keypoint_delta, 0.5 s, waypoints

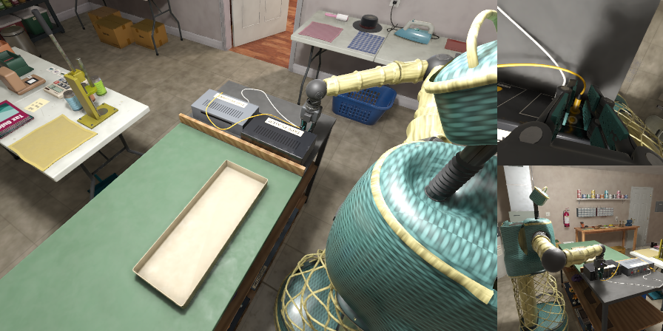R 283 863 917, 0 100 0, 85 0 -52, 22. Base. Camera 919, 0 78 63, 100 0 0

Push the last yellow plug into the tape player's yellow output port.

R545454574460493458482493445 B500500500
